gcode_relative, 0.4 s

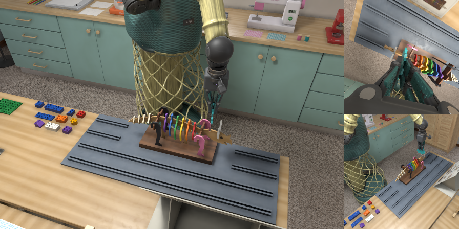R 744 -195 265, 0 0 -100, -59 -81 0, 5. Base. Camera 1408 -691 935, -68 33 -66, 45 89 -1

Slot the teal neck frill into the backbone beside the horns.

G91 G1 X-4.2 Y-0.2 Z-38.7 A0.1 B0.2 C-7.5 S0.0
